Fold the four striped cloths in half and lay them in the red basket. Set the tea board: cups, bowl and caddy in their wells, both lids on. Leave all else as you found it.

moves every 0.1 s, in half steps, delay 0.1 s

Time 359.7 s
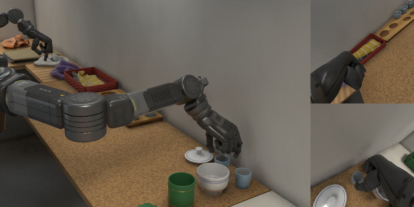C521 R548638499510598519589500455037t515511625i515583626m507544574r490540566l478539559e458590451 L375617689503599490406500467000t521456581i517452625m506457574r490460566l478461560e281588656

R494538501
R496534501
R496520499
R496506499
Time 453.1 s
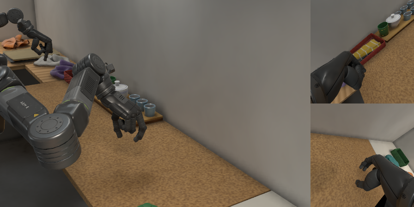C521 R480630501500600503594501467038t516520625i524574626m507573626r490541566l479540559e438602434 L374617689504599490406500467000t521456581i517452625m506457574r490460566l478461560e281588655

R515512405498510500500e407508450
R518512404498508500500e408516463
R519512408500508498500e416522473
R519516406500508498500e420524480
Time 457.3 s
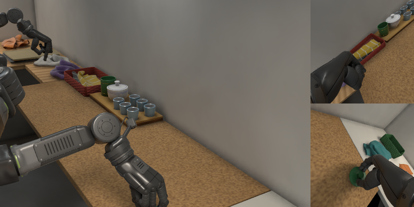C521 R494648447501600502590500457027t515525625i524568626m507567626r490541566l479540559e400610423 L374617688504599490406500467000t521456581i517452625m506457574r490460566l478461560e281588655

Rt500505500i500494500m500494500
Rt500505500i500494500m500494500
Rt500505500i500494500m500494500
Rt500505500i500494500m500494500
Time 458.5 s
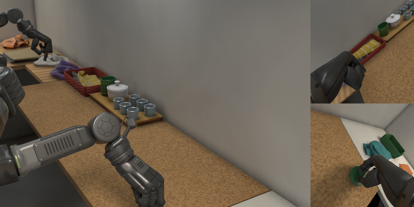C521 R494648447501600502590500457008t515534624i524558626m506556625r490541561l479540556e400610423 L374617688504599490406500467000t521456581i517452625m506457574r490460566l478461560e281588655

Rl500500498
Rt501512496r500500497l500500498
Rt501513496m500495498l500501498
R500486500i499492497r500501498l500501498e504504501
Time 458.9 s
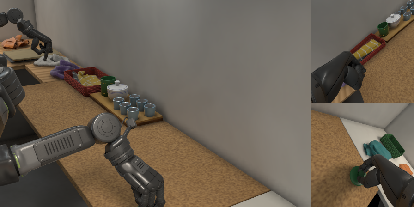C521 R494648447500600502590500457008t515534624i524558625m506556625r490540559l479540553e400610423 L374617688504599490406500467000t521456581i517452625m506457574r490460566l478461560e281588655

R500468502498500500500e506502499
R498448510e513494499
R496436520r499501499l500501499e519484498 Le500494500
R492434537500498500500e525482499
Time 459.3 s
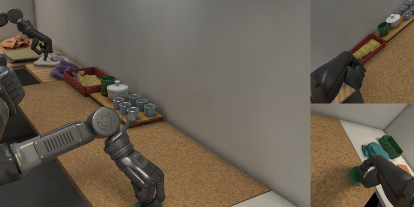C521 R493640448501600501590500457008t515534624i525558625m506556625r490541557l479541552e402610423 L374617688503599490406500467000t521456581i517452625m506457574r490460566l478461560e281587655

R485440556500496500500e529484500
R480446578500492500500r500501499e534484502
R478452589500490500500e542486503
R477462591500490500500e550486507
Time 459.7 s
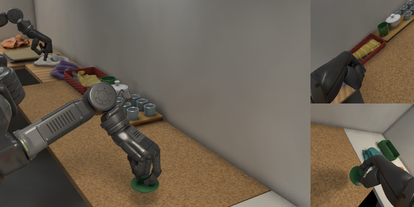C521 R490629462501600501592499461008t515534624i525558625m506556625r490542556l478542551e408607423 L374617688504599490406500467000t521456581i517452625m506457574r490460566l478461560e281587655

R478468589500490500500e553484510
R478472587500490502500e556482508
R479474585500490502500e556468508
R477476585502492500500e560464516
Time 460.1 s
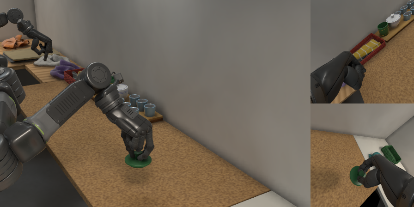C521 R486624477501600501594499466008t515534624i525558625m506556625r490543556l478542551e419602425 L374617689504599490406500467000t521456581i517452625m506457574r490460566l478461560e281587655

R477480585502492502500e569478522
R478478587500492500500e581484533
R478480587500490500500
R476482589500490500500
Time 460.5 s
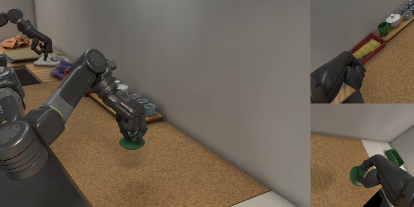C521 R482620493501600501596499471008t515534624i525558625m506556625r490543556l478542551e433598431 L374617689504599490406500467000t521456581i517452625m506457574r490460566l478461560e281587655

R476482587500490502500
R476482589500490500500
R478482589502492500500
R475484591502492500500
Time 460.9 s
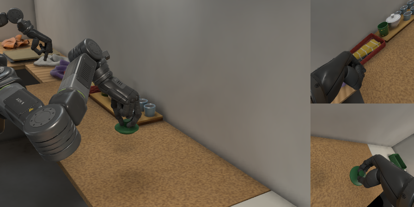C521 R477617511501600501598499478008t515534624i525558625m506556625r490543556l478542551e450591442 L374617689503599490406500467000t521456581i517452625m506457574r490460566l478461560e281587655

R475486591500490502500t502513496i497491497
R476488589500490500500e567460585 Le500500502
R478488587500492500500e558456587
R478486587500492500500e549450591
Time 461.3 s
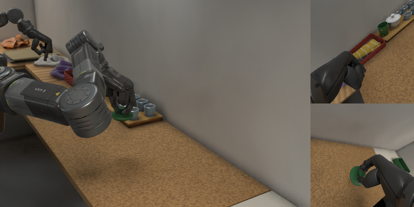C521 R472615528501600501599500484008t515534624i523558625m506556625r490543556l478542551e463584459 L375617689503599490406500467000t521456581i517452625m506457574r490460566l478461560e281587655

R478490589500490500500e544456594
R478492589502490500500e531448589 Le500506500
R479494585502492500500e522446585
R479492585502492500500e512436585
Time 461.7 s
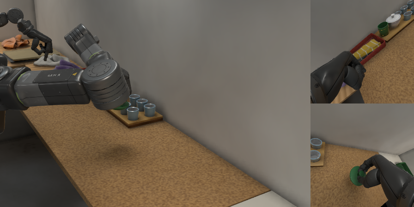C521 R468613548500600501600500490008t515534624i523558625m506556625r490543556l478542551e470574477 L374617689503599490406500467000t521456581i517452625m506457574r490460566l478461560e281588655

R479492585500492500500e505434585
R480492588500492500500e498430584
R481492586502492500500e487432583
R480492588502492500500e485442585
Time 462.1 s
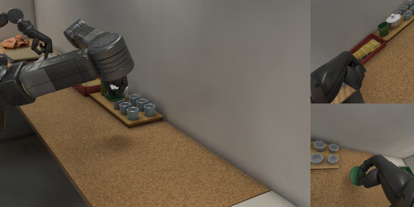C521 R464612566500600501600500495008t515534624i523558625m506556625r490543556l478542551e470560494 L374617689503599490406500467000t521456581i517452625m506457574r490460566l478461560e281588655

R480492588502492500500e487460585
R480494588500492500500
R483496586502492500500
R483494586502492498500
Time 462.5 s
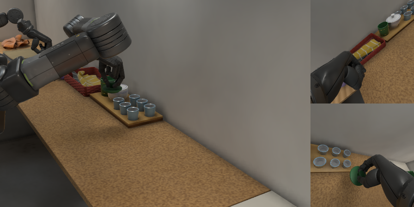C521 R460611583500600501600500501008t515534624i523558625m506556625r490543556l478542551e467554511 L374617689503599490406500467000t521456581i517452625m506457574r490460566l478461560e281588655

R483494586502492498500
R483494586500492500500
R482496588502492500500
R484496587502492500500
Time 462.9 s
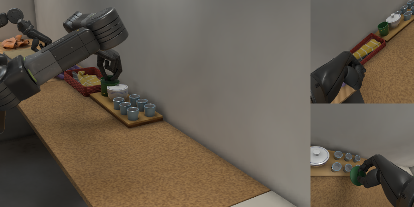C521 R457611601500600501600500506008t515534624i523558625m506556625r490543556l478542551e463554527 L374617689504599490406500467000t521456581i517452625m506457574r490460566l478461560e281587655

R484496587502492498500
R486496587502492498500
R486498587502494500500
R486498587500494500500
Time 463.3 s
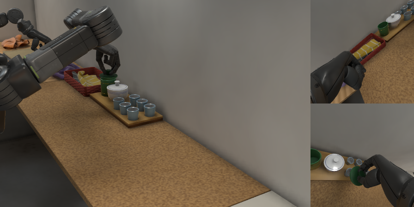C521 R454611619500600501599500511008t515534624i523558625m506556625r490543556l478542551e457555541 L374617689504599490406500467000t521456581i517452625m506457574r490460566l478461560e281587655

R488498590500492500500
R489500594502492498500
R491504596502492498500
R491508594502492498500t501512497
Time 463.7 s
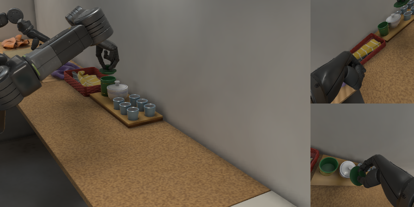C521 R452611637500600501599500516008t515534624i523558625m506556625r490543556l478542551e448559556 L374617689503599490406500467000t521456581i517452625m506457574r490460566l478461560e281587655

R492510590502494500500e442550573
R493516578502496500500e448566568
R494528562e452570559
R496540544502498498500e463562545
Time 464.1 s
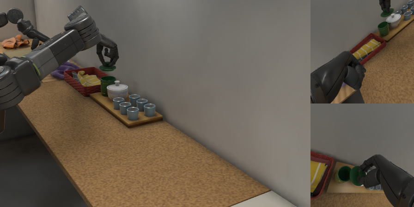C521 R450614653499600501598501519008t515534624i523558625m506556625r490543556l478542551e437570569 L374617689504599490406500467000t521456581i517452625m506457574r490460566l478461560e281588655

R496544526e477548530
R497536512e488534516
hold
hold
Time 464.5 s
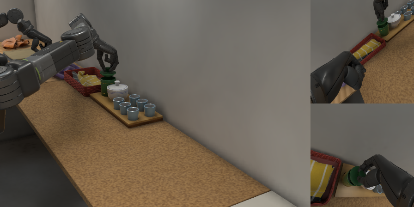C521 R449622658500600501598500519008t515534624i523558625m506556625r490543556l478542551e435577573 L374617689504599490406500467000t521456581i517452625m506457574r490460566l478461560e281587655

hold
R501498496
hold
R501498494
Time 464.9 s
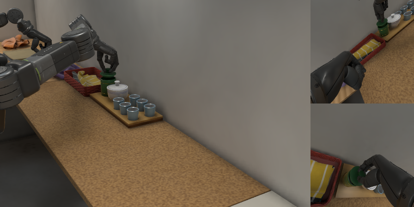C521 R450622658500600502598500519008t515534624i523558625m506556625r490543556l478542551e435577573 L374617689504599490406500467000t521456581i517452625m506457574r490460566l478461560e281587655

R502498492
hold
hold
hold
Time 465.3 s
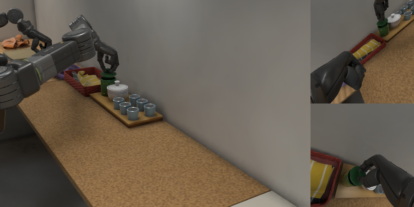C521 R450622658500600502598500519008t515534624i523558625m506556625r490543556l478542551e436577572 L374617689504599490406500467000t521456581i517452625m506457574r490460566l478461560e281587655

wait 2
R498500498
R498502498
R498504498
R498504498
R499504496
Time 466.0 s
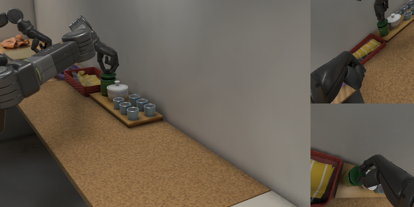C521 R449623658500600502598500519008t515534624i523558625m506556625r490543556l478542551e436577572 L374617689504599490406500467000t521456581i517452625m506457574r490460566l478461560e281587655

R499504496
R501504496
R500504498
R498504498
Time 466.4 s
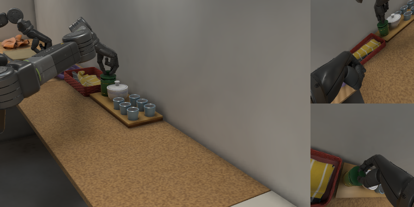C521 R450625658500600502598500519008t515534624i523558625m506556625r490543556l478542551e436578572 L374617689504599490406500467000t521456581i517452625m506457574r490460566l478461560e281587655

R499504496
R499506496
R501504496
R501504496
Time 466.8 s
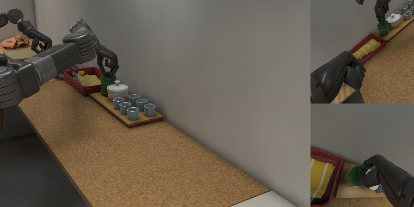C521 R449626658500600502598500519008t515534624i523558625m506556625r490543556l478542551e436579572 L374617689504599490406500467000t521456581i517452625m506457574r490460566l478461560e281587655

R501502496
R499502496
hold
hold
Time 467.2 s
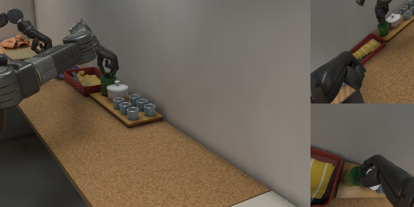C521 R449627658500600502598500519009t515534624i523558625m506556625r490543556l478542551e436579572 L374617689504599490406500467000t521456581i517452625m506457574r490460566l478461560e281587655

R500500498
hold
hold
R499502496
R501506496
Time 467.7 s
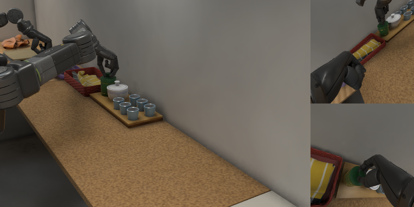C521 R449627658500600502598500519008t515534624i523557625m506556625r490543556l478542551e436579572 L374617689504599490406500467000t521456581i517452625m506457574r490460566l478461560e281587655

R501510496
R500512498
hold
R500514498
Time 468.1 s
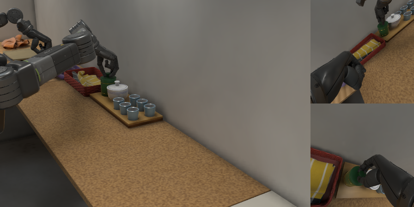C521 R449627658500600502598499519008t515534624i523557625m506556625r490543556l478542551e436579572 L374617689504599490406500467000t521456581i517452625m506457574r490460566l478461560e281587655

Rt500513496m500496498
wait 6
R499512496
hold
hold
hold
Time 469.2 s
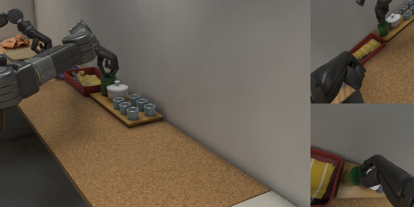C521 R449627658500600502598500519008t515534624i523557625m506557625r490543556l478542551e436579572 L374617689504599490406500467000t521456581i517452625m506457574r490460566l478461560e281588656

hold
R500498498500500500500
hold
hold
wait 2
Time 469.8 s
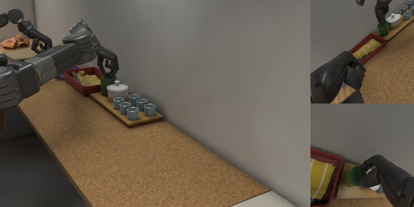C521 R449627658500600502598500519008t514534624i523557625m506557625r490543556l478542551e436579572 L374617689504599490406500467000t521456581i517452625m506457574r490460566l478461560e281588655

R499496496
hold
hold
hold
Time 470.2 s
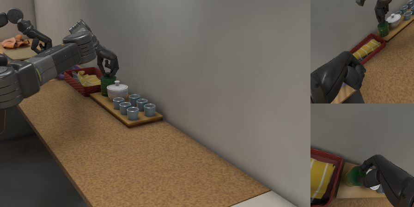C521 R449627658500600502598500519008t514534624i523557625m506557625r490543556l478542551e436579572 L374617689504599490406500467000t521456581i517452625m506457574r490460566l478461560e281587655

R500498498t502511497i499492498m500496499
Rt501505499i500497499m500498500
Rt500499500i499500500m500501500
Ri499501500
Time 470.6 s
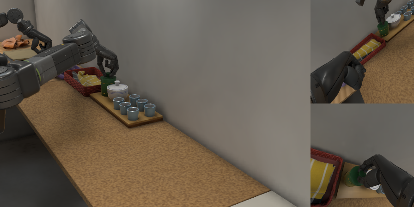C521 R449627658500600502598500519011t514532624i523559626m506557625r490543556l478542551e436579572 L374617689504599490406500467000t521456581i517452625m506457574r490460566l478461560e281587655

Rt500499500i499502500m500502500
Rt500498500i500502500m500503500
Rt500496500i500505500m500506500r500500501
Rt500490500i500511500m500512500r500498503l500499501
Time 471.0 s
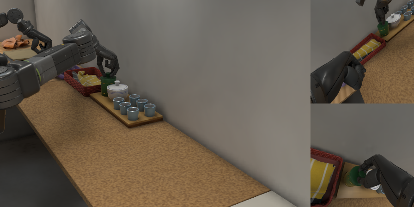C521 R449627658500600502598500519017t514530624i523561626m506561625r490543556l478542551e436579572 L374617689504599490406500467000t521456581i517452625m506457574r490460566l478461560e281587655

Rt501489500i500512500m500513500r500498506l501498505
Rt501493500r500499504l500499504
Rl500499503
Rm500501500r500500502l501498503
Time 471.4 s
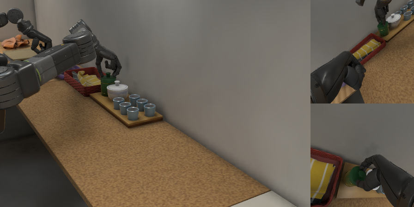C521 R449627658500600502598500519038t515520624i523573626m507574625r490541561l478540555e436579572 L374617689504599490406500467000t521456581i517452625m506457574r490460566l478461560e281587655

Rl501499503
Rr500500502
Rr500500502
Rr500500502l500500501
Rr500500502l500500501
Rl500500501
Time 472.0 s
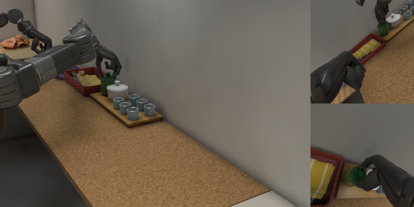C521 R449627658500600502598500519039t515520624i523573626m507574625r490541566l479539559e436579572 L374617689504599490406500467000t521456581i517452625m506457574r490460566l478461560e281587655

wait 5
R499496496498500500500
hold
hold
hold
hold
R499496496502500500500
R499484496
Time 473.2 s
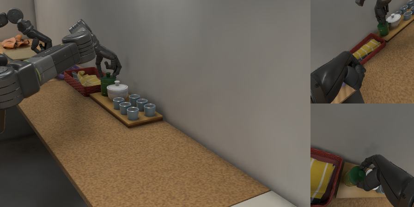C521 R449627658500600501598500519039t515520624i523573626m507574625r490541566l479539559e436579573 L374617689504599490406500467000t521456581i517452625m506457574r490460566l478461560e281587655

R499470496502500500500
R501460496
R499460496502500500500
R498460491
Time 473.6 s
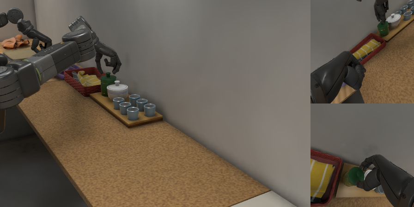C521 R449620658500600502598500519039t515520624i523573626m507574625r490541566l479539559e436575572 L374617689504599490406500467000t521456581i517452625m506457574r490460566l478461560e281587655

R495462487
R490462481
R486466478
R486472478
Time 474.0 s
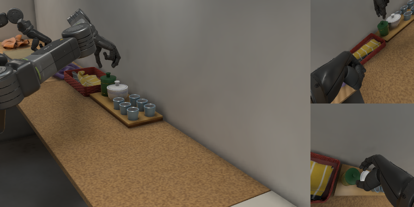C521 R448614656500600503598500519039t515520624i523573626m507574625r490541566l479539559e437571570 L374617689504599490406500467000t521456581i517452625m506457574r490460566l478461560e281587655

R490480481
R494488488
R497494493
hold
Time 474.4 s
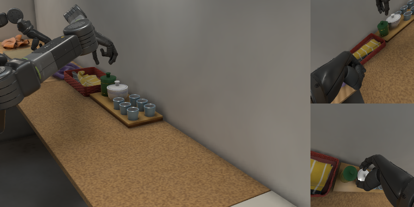C521 R446611653500600503598500519039t515520624i523573626m507574625r490541566l479539559e438570569 L374617689504599490406500467000t521456581i517452625m506457574r490460566l478461560e281587655

hold
hold
R498494483t500495500i501505499m500505500
R493490468502502500500t500489500i501511499m500510500
R489484448t500485500i500515500m500515500
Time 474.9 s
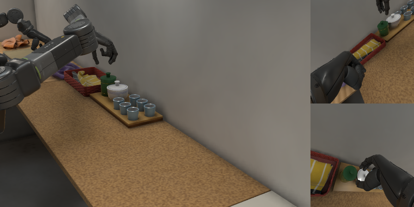C521 R446611652500600503598500519044t515517624i524576625m507577625r490541566l479539559e441569567 L374617689504599490406500467000t521456581i517452625m506457574r490460566l478461560e281588655

R486480435502504502500t500483500i500517500m500517500
R487480429502506502500t501483500i500515500m500517500
R487482429502506502500t501484499i500515499m500517500e536480457
R488484427502506500500t500489498i500510499e531468454
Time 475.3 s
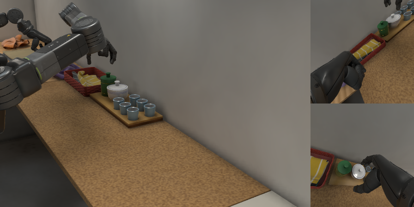C521 R443608640499600505599500516087t515496625i524598625m507598626r490541566l479539559e449565558 L374617689504599490406500467000t521456581i517452625m506457574r490460566l478461560e281588655

R490486428i500506499e524458450
R492490426500504500500e521460451
R494494427500506502500e520470455
R496500427500506502500e517466451
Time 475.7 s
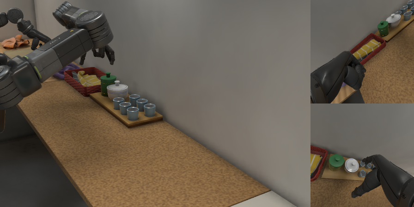C521 R441606626500600506599500513096t515488623i524606624m507606625r490541566l479539559e454558548 L374617689504599490406500467000t521456581i517452625m506457574r490460566l478461560e281587655

R497496430502506502500e508452448
R496496427e506452444
R496496425500506500500e511470449
R498498426500506500500e517486453
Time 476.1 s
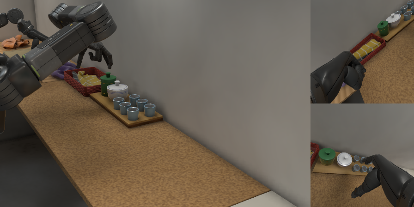C521 R440606613499600507600501510096t515488623i524606624m507606625r490541566l479539559e456550537 L374617689504599490406500467000t521456581i517452625m506457574r490460566l478461560e281587655

R502500427500506500500e519494453
R502500427e516488446
R502500427500504500500e507474440
R504498427502506500500e503474441
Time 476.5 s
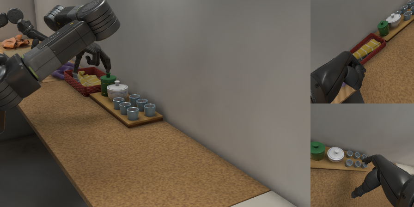C521 R441606597499600508600500506096t515488623i524606624m507606625r490541566l479539559e460547527 L374617689504599490406500467000t521456581i517452625m506457574r490460566l478461560e281587655

R505498425
R507500426500506502500
R509502424500506500500
R509502426500506500500
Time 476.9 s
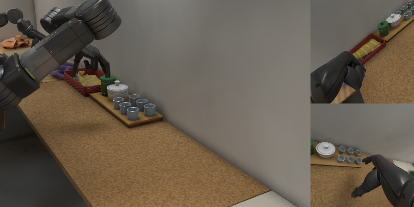C521 R442606585499600509600501503096t515488623i524606624m507606625r490541566l479539559e462546515 L374617689504599490406500467000t521456581i517452625m506457574r490460566l478461560e281587655

R509502426500504500500
R508500438500504500500
R507500452500504500500
R504500474
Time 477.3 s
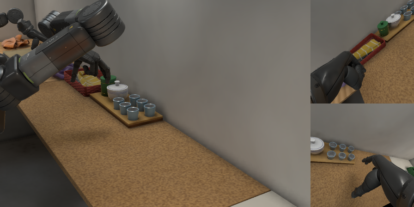C521 R444607571500600510600500499096t515488623i524606624m507606625r490541566l479539559e464548504 L374617689504599490406500467000t521456581i517452625m506457574r490460566l478461560e281587655

hold
hold
hold
hold
